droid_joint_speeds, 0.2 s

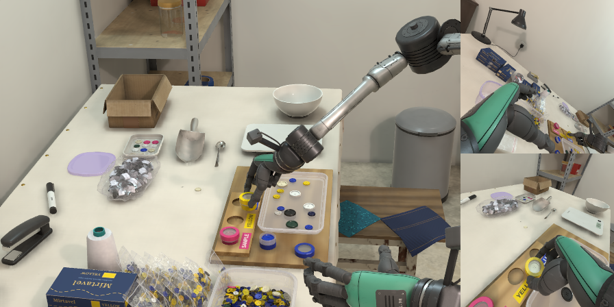R joints 71 59 -98 85 -150 63 -37, 567 -423 69, 43 9 -90, 17 -99 -1, 23, tips 15 20 124, 15 73 125, 7 44 64, -10 41 57, -22 41 52. L joints -13 15 7 129 67 -47 40, 436 117 274, 22 -96 -18, -97 -23 3, 96, tips 15 12 123, 21 -106 124, 4 -106 125, -13 -107 122, -28 -104 102. Torso joints 303. Camera 596 999 912, 1 -89 -46, -100 1 -4

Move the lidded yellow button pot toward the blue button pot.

[-0.01, -0.09, 0.00, 0.12, -0.08, 0.08, 0.02, 0.91, 0.000, 0.000, 0.000, 0.000, 0.000, 0.000, 0.000, 0.000, 0.000, 0.000, 0.000, 0.000, 0.000, 0.000, 0.000, 0.00, 0.00, 0.00, 0.00, 0.00, 0.00, 0.00, 0.00, 0.000, 0.000, 0.000, 0.000, 0.000, 0.000, 0.000, 0.000, 0.000, 0.000, 0.000, 0.000, 0.000, 0.000, 0.000, 0.000]
